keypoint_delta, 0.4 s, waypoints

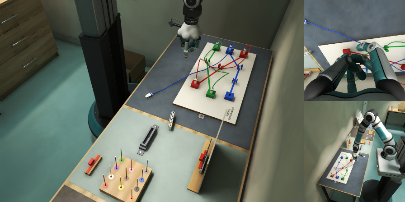R 161 656 920, -1 100 -6, 100 1 1, 19, tips 0 29 98, 21 -7 147, 6 -10 116, -5 -11 115, -22 -7 147. Base. Camera 1582, -1 73 68, 100 1 0

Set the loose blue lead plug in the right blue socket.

R457524448432475480436501497t500500502i500500499m486498485r514497485l500499500 B500500500
